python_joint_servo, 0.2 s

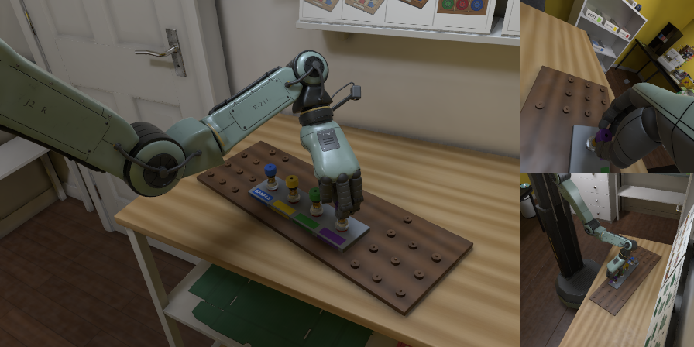R joints -1 31 70 -37 -113 103, 635 -108 891, 0 0 -100, -39 -92 0, 18, tips 19 37 148, 31 74 149, 8 74 150, -14 52 67. Torso joints 706. Base. Camera 142 -632 1473, 43 70 -57, 80 -58 -12
arm.servo_j([-0.022, 0.543, 1.222, -0.639, -1.976, 1.795])
arm.gripper.move(0.018)
arm.move_thumb(0.019, 0.037, 0.148)
arm.move_index(0.031, 0.074, 0.149)
arm.move_middle(0.008, 0.074, 0.150)
arm.move_ring(-0.014, 0.052, 0.067)
torso.move(0.706)
base.move(0.000, 0.000, 0.000)

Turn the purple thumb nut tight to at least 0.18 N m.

arm.servo_j([-0.022, 0.538, 1.232, -0.640, -1.976, 1.785])
arm.gripper.move(0.005)
arm.move_thumb(0.019, 0.041, 0.147)
arm.move_index(0.030, 0.073, 0.149)
arm.move_middle(0.008, 0.072, 0.149)
arm.move_ring(-0.014, 0.052, 0.068)
